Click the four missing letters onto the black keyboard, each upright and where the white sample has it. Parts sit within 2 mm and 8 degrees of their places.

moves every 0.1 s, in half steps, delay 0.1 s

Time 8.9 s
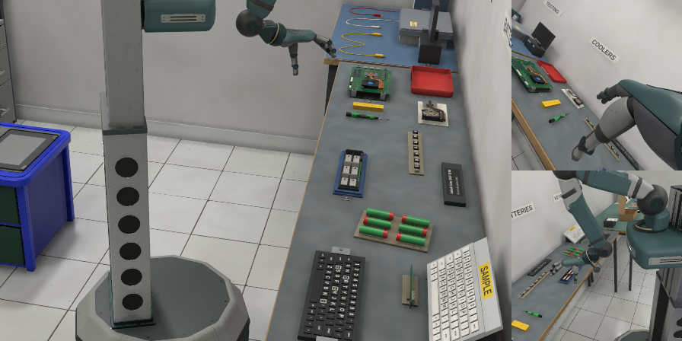C528 R552680757546588514586452518096t515488623i521606624m504606625e534564748

hold
B500500498
B500500494
B500500488
B500500481
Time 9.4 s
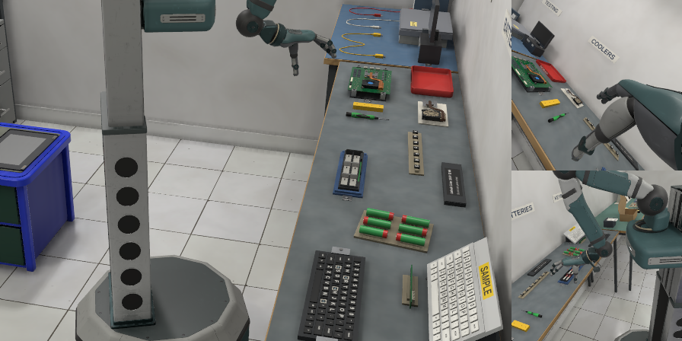C528 R553680755546588513586452517096t515488623i521606624m504606625e534564746

B500500474
B500500469
R499500498 B500500464
B500500458
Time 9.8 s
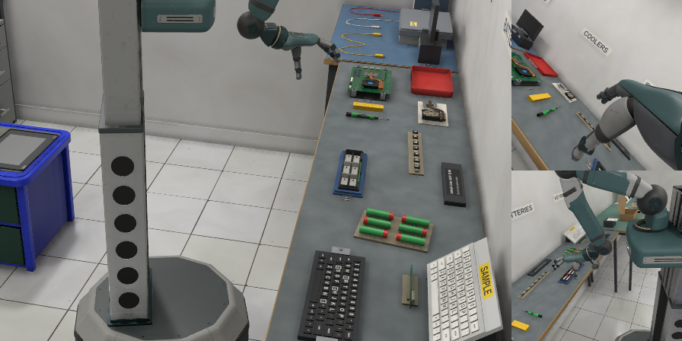C528 R555680744547588509587452509096t515488623i521606624m504606625e536564738

B500500452
B500500448
B500500443
B500500438
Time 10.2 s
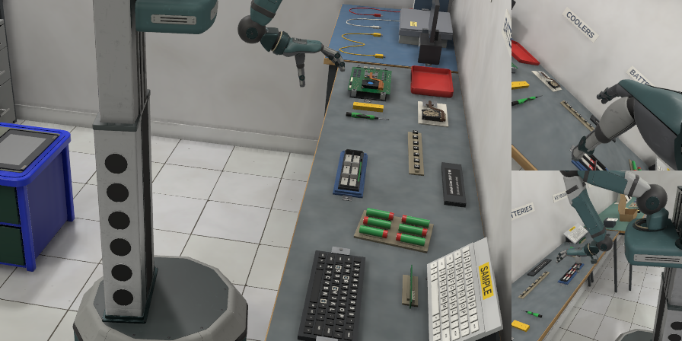C528 R557680727548588501588452495096t515488623i521606624m504606625e536564723

R501500498 B500500434
B500500431
B500500427
R500500500500500500500 B500500425
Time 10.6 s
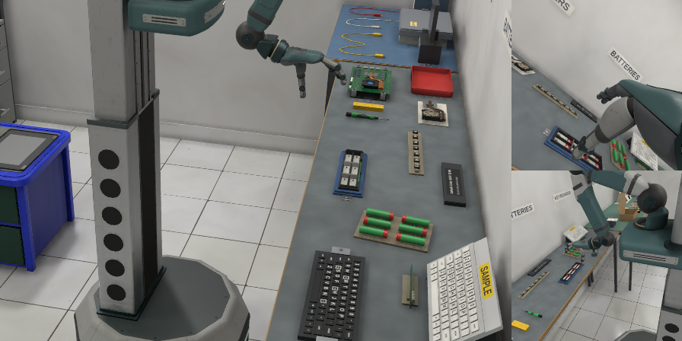C528 R555680703547588491585452476096t515488623i521606624m504606625e534564703

B500500422
B500500419
B500500418
B500500417
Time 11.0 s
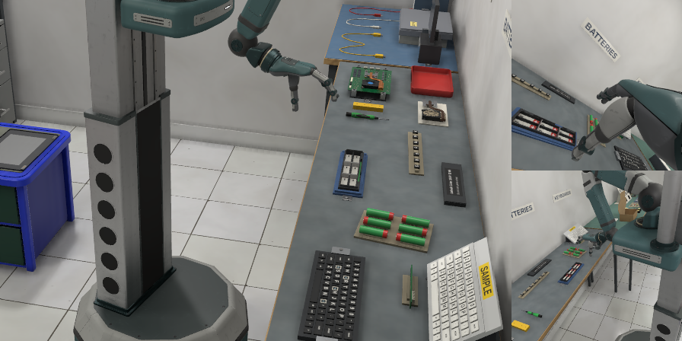C528 R546680676544588480576452456096t515488623i521606624m504606625e526564682

B500500416
B500500415
B500500416
B500500416
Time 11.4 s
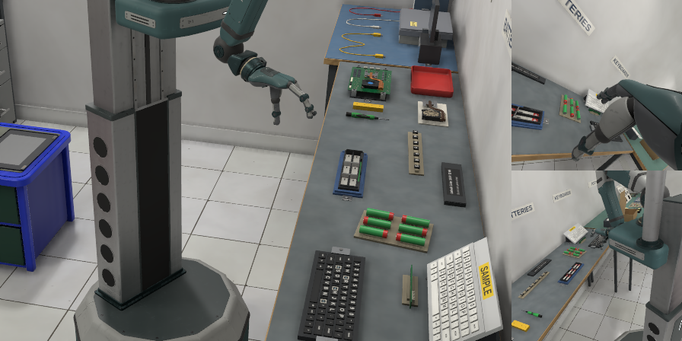C528 R530680652537588470563452438096t515488623i521606624m504606625e512564663

B500500417
B500500418
B500500421
B500500423
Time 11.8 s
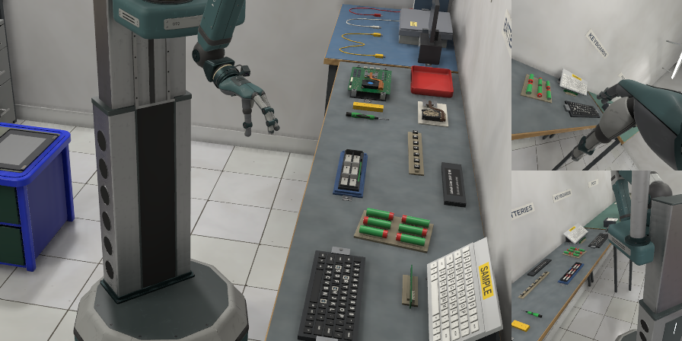C528 R509680633528588461545452425096t515488623i521606624m504606625e494564648

B500500427
B500500429
B500500433
B500500437
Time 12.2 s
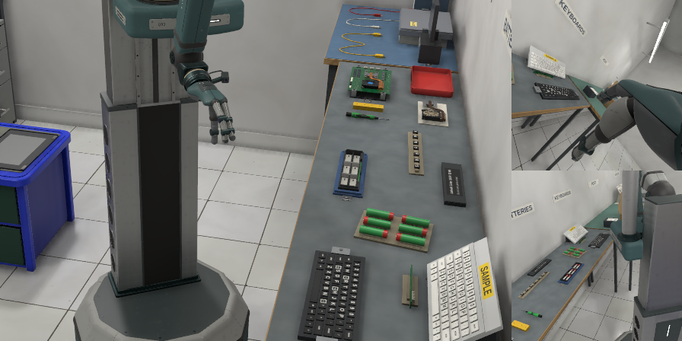C528 R487680621519588456528452417096t515488623i521606624m504606625e476564639

B500500441
B500500446
B500500451
B500500456
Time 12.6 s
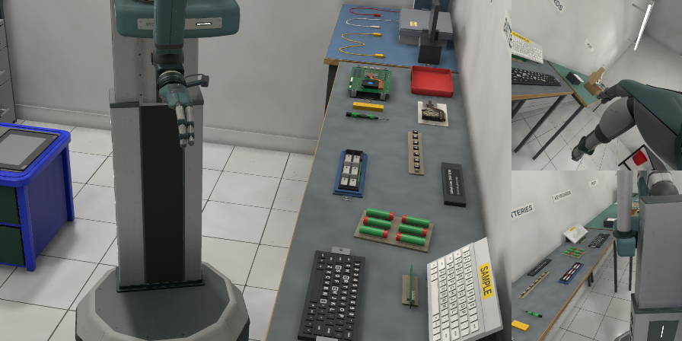C528 R469680615512588454514452413096t515488623i521606624m504606625e461564634

B500500462
B500500467
B500500473
R501500502 B500500479
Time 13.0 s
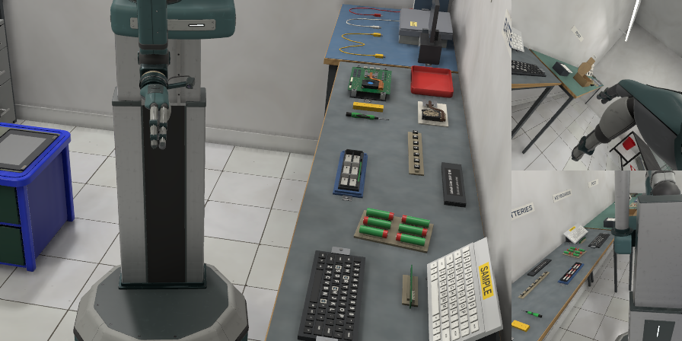C528 R457680613507588453505452412096t515488623i521606624m504606625e452564633

B500500485
R502498499 B500500491
R502498499
R500500500500500500500
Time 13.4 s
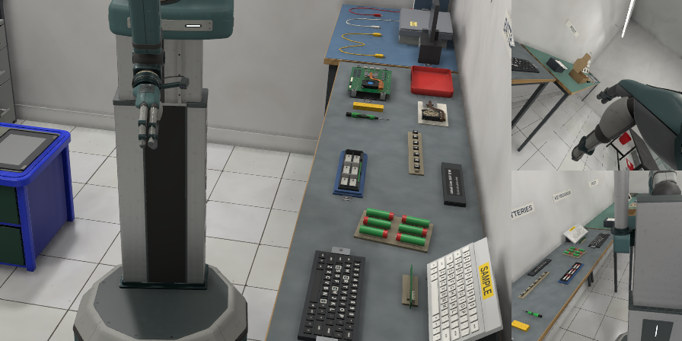C528 R454679613505588452502452412096t515488623i521606624m504606625e449563633

hold
R500500500
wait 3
Ri499500500m500490500
Ri497500500m500466493
Ri495500500m501445471
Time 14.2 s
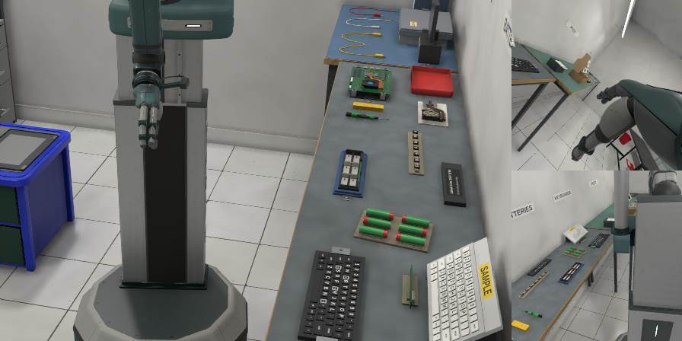C528 R454680613505588452502452412096t515488623i521606624m504600625e449564633

Ri495500500m502452457
Rm502474462
hold
Rm500498493
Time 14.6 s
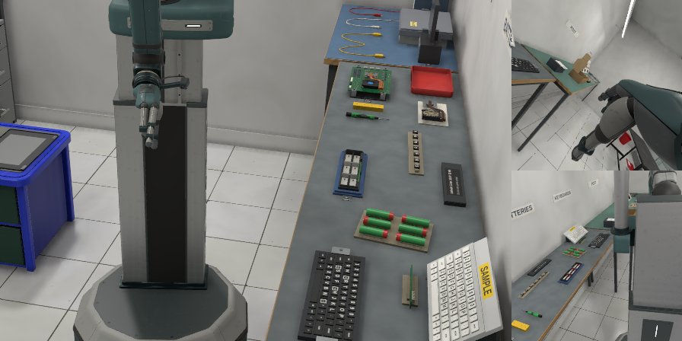C528 R454680613506588452502452412072t515488623i515605624m506545582e449564633

Rm500499495
Rm500500496
hold
hold
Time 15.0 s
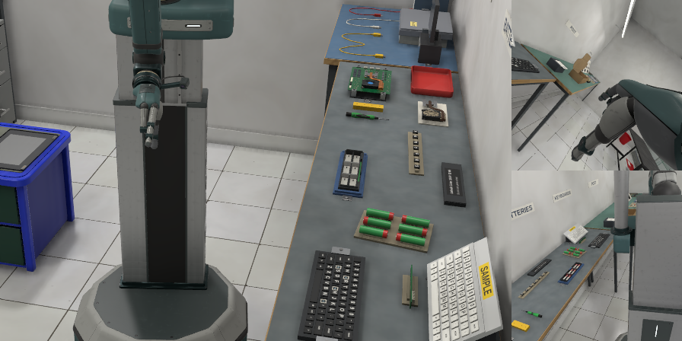C528 R454680613505588452502452412072t515488623i515605624m506544575e449564633

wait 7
R502500499t500501501i500498501
R516496489502496501500t500512501i500483499
R535490478505490503500
R562488462507482502500t500512501i500487495
R585488447509478504500t500507499i501487483
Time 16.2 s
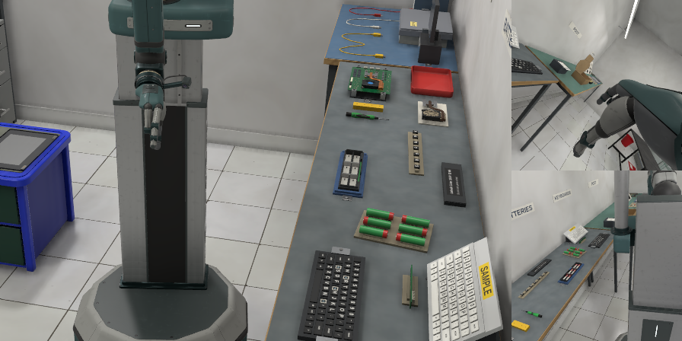C528 R460678609507589455507455411053t515499626i515589623m506544575e454558636

R595488440512476505500t500504498i501489485
R599488439512476507500t500506493i501491490
R602488440512478507500t500511485i501491497
R604488440512480505500t500511484i500495500
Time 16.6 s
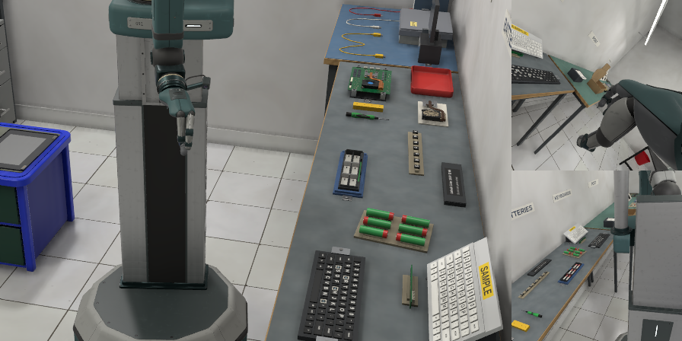C528 R480676596510593464525463411037t516507621i516575608m506544575e464549644

R604490440510480506500t501510488i501495500
R602490440510482507500t501510495
R604490440510484507500i500499500
R604490440510484507500t500503499i501494498m500500499
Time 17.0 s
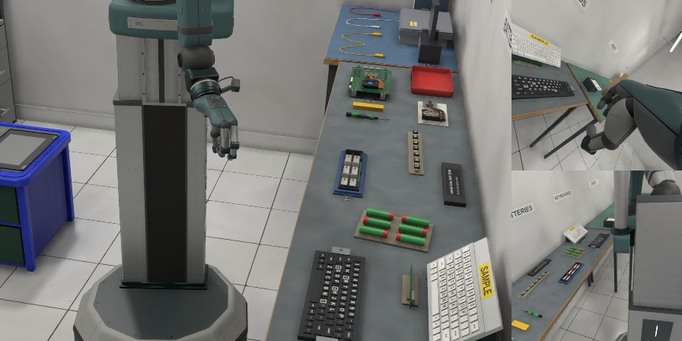C528 R502674583510596474540472413020t516521607i517569608m506544575e472549647

R602492440510486507500t500499500i500499500
R602492440510486507500t501502500
R602492440508486508500t501506498i501495498m500500499
R601492438508488508500t501503500i500501500m500500501
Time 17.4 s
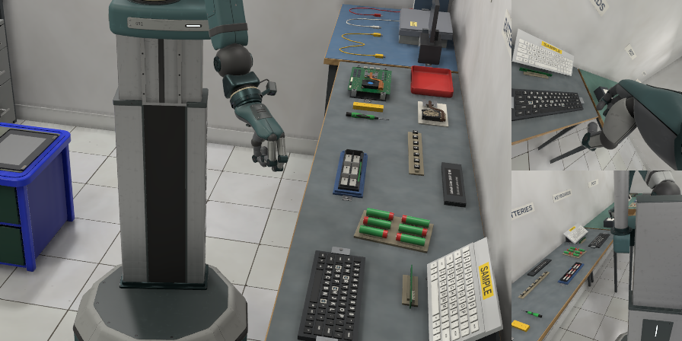C528 R524672569506598482551482416017t517524607i517567608m506544574e480556646

R602494440508488508500t500501500m500500501
R598494441508488508500
R578496453506492507500
R557498467503494503500
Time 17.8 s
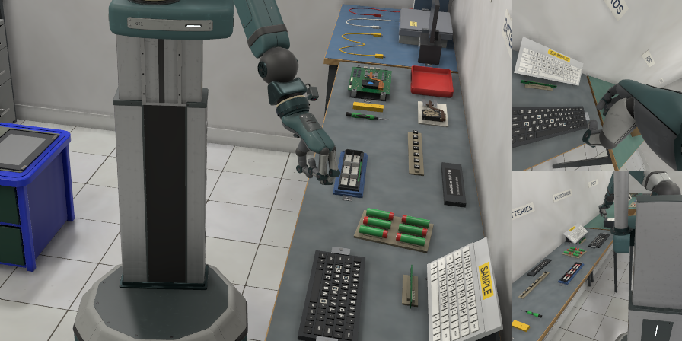C528 R546671556500599490559492420014t517526606i518568607m506544574e488570643

R529498484
R507500496500500500500
hold
hold
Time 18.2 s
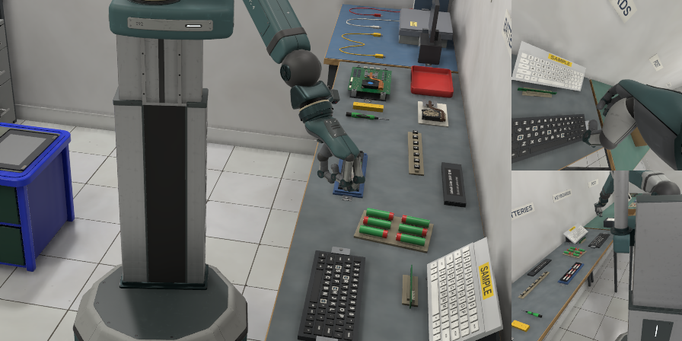C528 R551671553499600491561493421015t517526606i518568607m506544574e489575642

hold
hold
R500502500
R500512500e500512500
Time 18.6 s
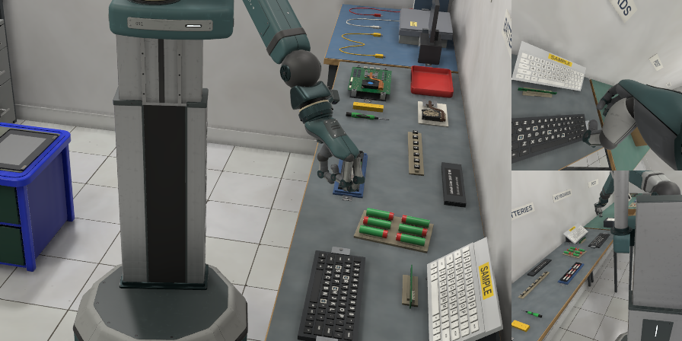C528 R551671553500600491561493421015t517526606i518568607m506544574e489575642

R500526500e500526500
R500538500e500538500
R500548500e499546498
R498550501e501548498
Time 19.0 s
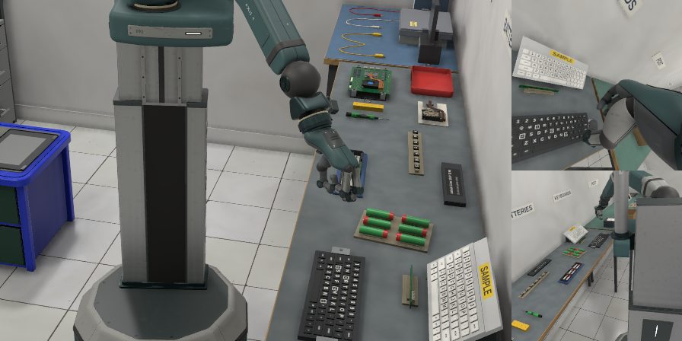C528 R551679553500600491561493421015t517526606i518568607m506544574e489583642

R498546501e500546500
R499542498e500544500
R500538500e500540500
R500542500e500542500
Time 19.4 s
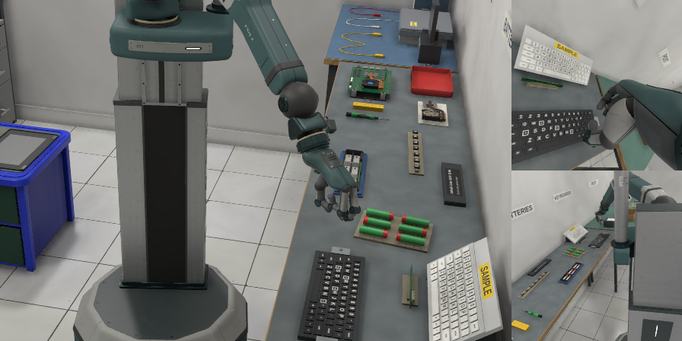C528 R551689553500600491561493421015t517526606i518568607m506544574e489593642

R500542500e500542500
R500538500e500540500
R500538500e500540500
R500540500e500542500
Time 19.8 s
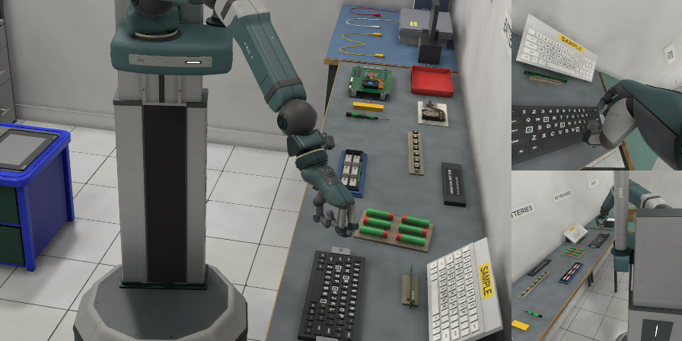C528 R551698553500600491561493421015t517526606i518568607m506544574e489602642

R500542500e500542500
R500534500e498536501
R498522501e499526502
hold
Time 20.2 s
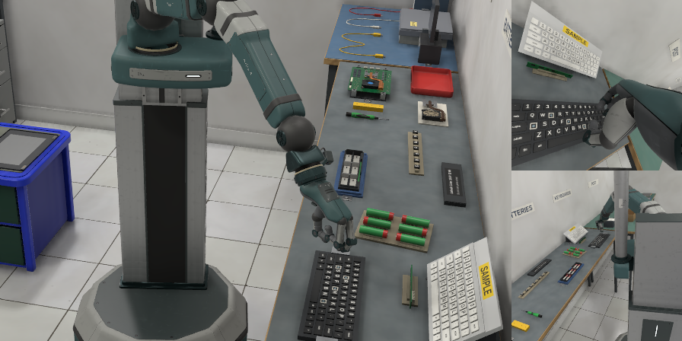C528 R551706553500600491561493421015t517526606i518568607m506544574e489609642

hold
R500500500
hold
hold
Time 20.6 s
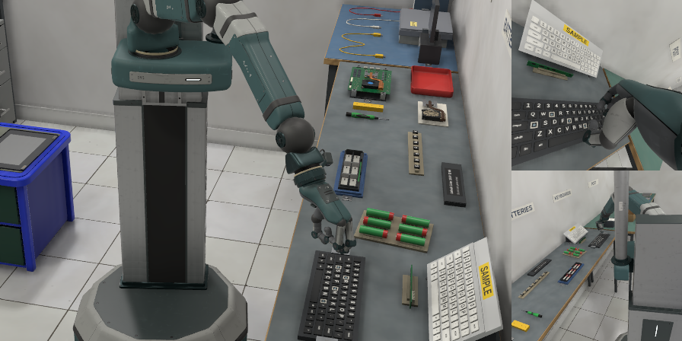C528 R551706553500600491561493421015t517526606i518568607m506544574e489610642

R512498520500498500500
R524496541500494500500
R540496570500490500500
R551502594502486501500
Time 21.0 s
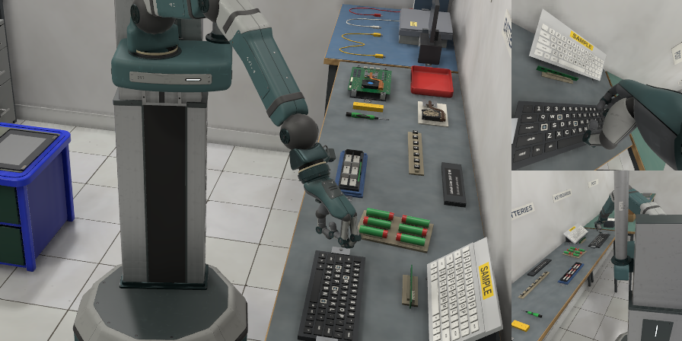C528 R556705562500600491564493423015t517526606i518568607m506544574e491605645

R559502606502484501500
R561502607502484499500
R564502609502484499500
R564504611504482501500
